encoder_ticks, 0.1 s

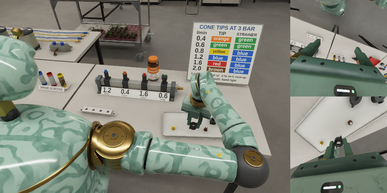R joints 108 103 -93 120 -128 116 2, 322 -495 68, 0 1 -100, -40 -92 -1, 28. L joints 157 41 -89 110 -87 137 -153, 291 166 372, 1 0 -100, 0 100 0, 110. Torso joints 280. Base. Camera -195 -344 674, 75 6 -66, 5 -100 -4
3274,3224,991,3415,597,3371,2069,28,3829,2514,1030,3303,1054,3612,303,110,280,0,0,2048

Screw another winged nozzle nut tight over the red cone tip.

3253,3181,1092,3397,583,3476,1888,22,3828,2514,1030,3303,1054,3612,302,110,280,0,0,2048
